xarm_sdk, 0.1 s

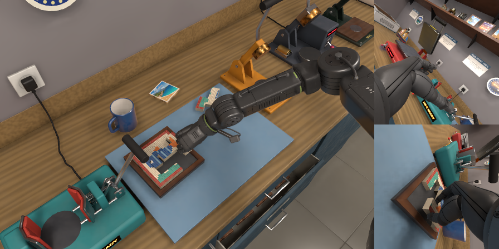R 581 -272 925, 42 -22 -88, 45 89 -1, 13, tips 12 20 104, 13 55 105, 6 36 54, -8 33 49, -16 28 52. L 457 240 1162, 60 -80 -3, -80 -59 -8, 81, tips 13 10 103, 18 -89 104, 3 -89 105, -11 -90 102, -24 -88 86. Base. Camera 375 203 1700, 23 -57 -79, -93 -37 -1
right.set_servo_cartesian([580.8, -272.3, 925.4, -179.7, 28.5, 153.4])
right.set_gripper_position(135)
right.move_thumb(12.2, 20.1, 104.3)
right.move_index(13.2, 54.6, 105.2)
right.move_middle(5.8, 36.4, 54.3)
right.move_ring(-7.9, 33.3, 48.8)
right.move_little(-15.7, 28.1, 52.2)
left.set_servo_cartesian([456.6, 240.2, 1161.7, -112.5, -85.3, -121.0])
left.set_gripper_position(850)
left.move_thumb(12.6, 10.3, 103.3)
left.move_index(17.8, -89.0, 104.3)
left.move_middle(3.3, -89.5, 105.3)
left.move_ring(-10.6, -90.1, 102.1)
left.move_little(-23.6, -87.9, 85.7)
base.move(0.0, 0.0, 0.0)

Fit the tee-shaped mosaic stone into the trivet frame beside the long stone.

right.set_servo_cartesian([580.9, -272.3, 924.7, -180.4, 29.6, 152.3])
right.set_gripper_position(4)
right.move_thumb(17.1, 59.2, 85.3)
right.move_index(20.6, 16.1, 82.1)
right.move_middle(5.7, 36.4, 54.2)
right.move_ring(-8.1, 33.3, 48.5)
right.move_little(-14.9, 28.3, 52.4)
left.set_servo_cartesian([456.5, 240.4, 1161.8, -111.9, -85.3, -121.6])
base.move(0.0, -0.1, 0.0)
